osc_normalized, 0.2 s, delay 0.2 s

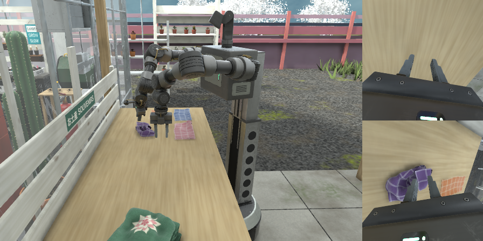R 556 -187 908, 1 -52 -85, 1 -85 52, 26. L 509 173 927, 0 -1 -100, -95 32 0, 43. Base. Camera 854 1376 1486, -33 -87 -36, -94 35 0

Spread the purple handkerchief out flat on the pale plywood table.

[-0.004, 0.007, -0.073, -0.078, 0.001, -0.004, 0.53, 0.000, 0.000, 0.000, 0.000, 0.000, 0.000, 0.21, 0.000, 0.000, 0.000]
